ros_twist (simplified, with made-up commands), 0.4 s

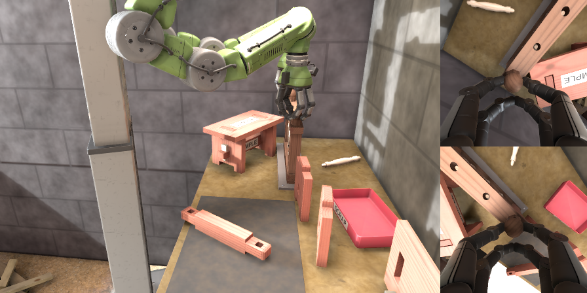R 405 -113 232, 0 0 -100, 41 -91 0, 25, tips 19 -20 146, 18 21 146, -18 5 141, -18 -5 141. L 519 159 230, -1 0 -100, -97 -23 1, 24, tips 18 19 146, 18 -21 146, -18 -3 141, -18 6 141. Base. Camera -31 -977 534, 22 90 -39, 97 -25 -2

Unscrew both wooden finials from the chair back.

right_twist: {linear: {x: 0.000, y: -0.001, z: 0.001}, angular: {x: 0.00, y: 0.01, z: -0.04}}
right_gripper: {position: 0.027}
right_thumb: {thumb_x: 0.001, thumb_y: -0.092, thumb_z: 0.050}
right_index: {index_x: 0.000, index_y: 0.123, index_z: 0.077}
right_middle: {middle_x: 0.000, middle_y: 0.084, middle_z: 0.056}
right_ring: {ring_x: 0.000, ring_y: -0.084, ring_z: 0.056}
left_twist: {linear: {x: 0.004, y: 0.004, z: 0.003}, angular: {x: 0.00, y: 0.00, z: -0.05}}
left_gripper: {position: 0.026}
left_thumb: {thumb_x: 0.000, thumb_y: 0.088, thumb_z: 0.045}
left_index: {index_x: 0.000, index_y: -0.119, index_z: 0.070}
left_middle: {middle_x: 0.000, middle_y: -0.081, middle_z: 0.050}
left_ring: {ring_x: 0.000, ring_y: 0.081, ring_z: 0.049}
cmd_vel: {linear: {x: 0.000, y: 0.000}, angular: {z: 0.000}}
